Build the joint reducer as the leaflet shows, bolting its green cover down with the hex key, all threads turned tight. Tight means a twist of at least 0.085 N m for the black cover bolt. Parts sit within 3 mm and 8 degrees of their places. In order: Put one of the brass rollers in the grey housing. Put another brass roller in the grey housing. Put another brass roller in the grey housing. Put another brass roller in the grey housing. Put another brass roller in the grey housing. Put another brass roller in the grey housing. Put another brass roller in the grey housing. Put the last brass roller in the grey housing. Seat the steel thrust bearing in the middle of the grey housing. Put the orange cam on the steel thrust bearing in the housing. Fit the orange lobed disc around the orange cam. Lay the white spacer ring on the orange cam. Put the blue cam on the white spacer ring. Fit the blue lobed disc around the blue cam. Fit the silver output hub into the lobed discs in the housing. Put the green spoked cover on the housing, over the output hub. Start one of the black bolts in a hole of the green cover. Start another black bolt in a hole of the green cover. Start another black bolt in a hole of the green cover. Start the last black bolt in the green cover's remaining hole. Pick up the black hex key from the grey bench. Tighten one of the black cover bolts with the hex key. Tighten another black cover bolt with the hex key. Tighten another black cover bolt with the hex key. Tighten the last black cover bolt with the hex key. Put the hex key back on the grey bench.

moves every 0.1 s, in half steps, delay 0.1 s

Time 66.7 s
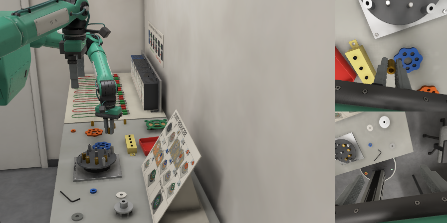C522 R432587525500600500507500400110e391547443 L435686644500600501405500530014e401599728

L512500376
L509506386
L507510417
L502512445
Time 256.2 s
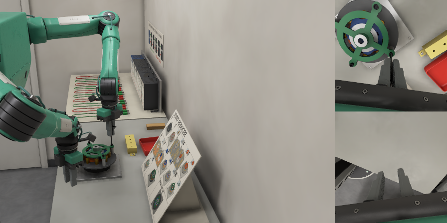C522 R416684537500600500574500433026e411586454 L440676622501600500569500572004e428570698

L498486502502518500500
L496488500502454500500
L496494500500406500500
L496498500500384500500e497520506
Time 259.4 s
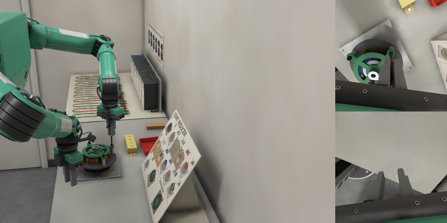C522 R416684537500600500574500433026e411587454 L441676622500600500589500454004e418599709

hold
hold
L498500500500548500500
L500500500500598500500e513476491
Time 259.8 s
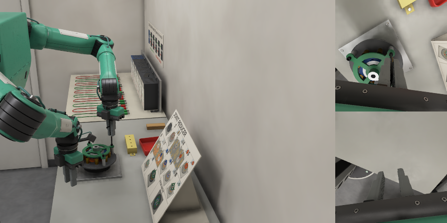C522 R416684537500600500574500433026e411587454 L441676622501600500587499451004e418599709

L500500500500620500500
L498500500502620500500
L498500498502620500500e515474488
L498500500500618500500
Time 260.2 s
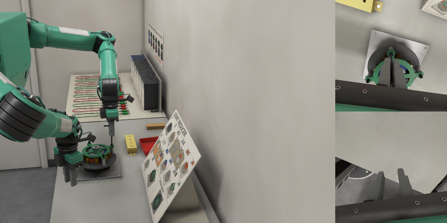C522 R416684537500600500574500433026e411587454 L441676621500600500508500400004e421593707

L498500500498620500500e513470489
L496500498500620500500
L496500498500620500500
L496500498500620500500
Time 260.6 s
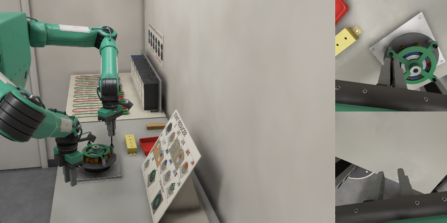C522 R416684537500600500574500433026e411587454 L441677621501600500436501423004e423588705

L496500500500620500500e511476487
L496500500500620500500
L496500500500620500500
L494500501500620500500e509474489
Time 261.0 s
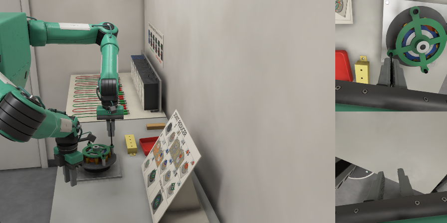C522 R416684537500600500574500433026e411587454 L441677621500600500400500501004e425583703

L494500503498620500500
L496500502500620502500
L496500502500620500500e508478485
L496500502500618500500
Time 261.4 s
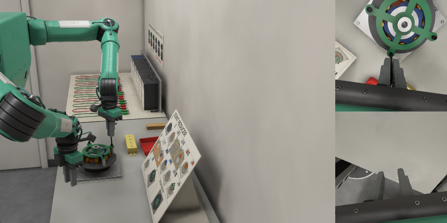C522 R416684537500600500574500433026e411587454 L440677621500600500437500578004e427578701

L496500504500620500500
L496500504500620500500
L496500504500620500500e506480485
L498500504500618500500
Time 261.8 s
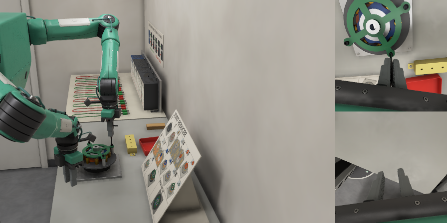C522 R416684537500600500574500433026e411587454 L440677621501600500520500598004e428573700

L498500504500620500500
L498500504500612500500e506484483
L498492502502572500500
L498486502502518500500
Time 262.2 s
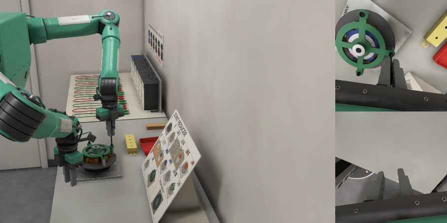C522 R416684537500600500574500433026e411587454 L440677622501600499585500552004e429569697

L496488500500456500500
L494494501500408500500
L494500501500384500500e497520508
L498498498500380500500
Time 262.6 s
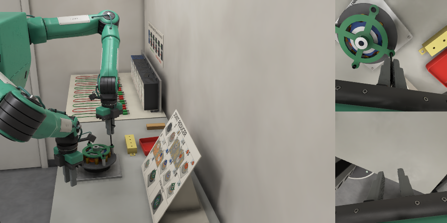C522 R416684537500600500574500433026e411587454 L440675622500600500558500582004e428569698

L500498498500380500500
L500498498500380500500e497522506
L498500500500380500500
L498498498500380500500
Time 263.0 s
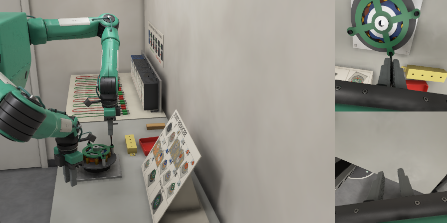C522 R416684537500600500574500433026e411587454 L440675621500600500463500593004e427574700

L500498500500380498500e495522509
L502498500500380498500
L500500500500382500500
L500500500500380500500e495524507
